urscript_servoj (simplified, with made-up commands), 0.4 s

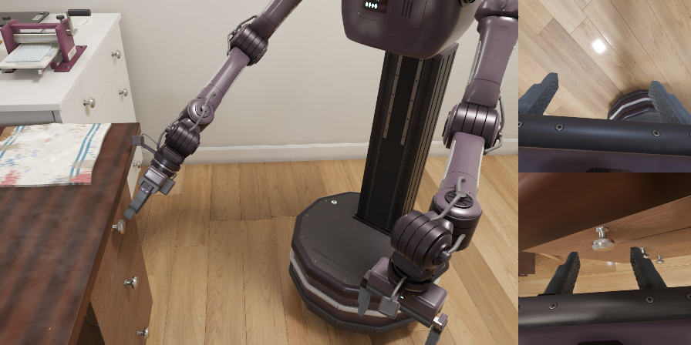R joints 28 29 -40 62 -4 -36 101, 688 -300 644, 70 -15 -69, -62 -61 -50, 61. L joints 31 7 13 60 -28 -92 13, 592 326 677, 0 0 -100, 0 -100 0, 110. Torso joints 641. Camera 1093 452 1331, -61 -53 -58, -66 75 1
right: servoj([0.4920, 0.5028, -0.7022, 1.0858, -0.0700, -0.6323, 1.7610])
right: rq_move(114)
left: servoj([0.5451, 0.1284, 0.2322, 1.0405, -0.4829, -1.5996, 0.2183])
left: rq_move(0)
set_torso([0.641])

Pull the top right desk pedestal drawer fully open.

right: servoj([0.6376, 0.3506, -0.7349, 0.7087, -0.0438, -0.4569, 1.7035])
left: servoj([0.5440, 0.1278, 0.2329, 1.0425, -0.4833, -1.6003, 0.2184])
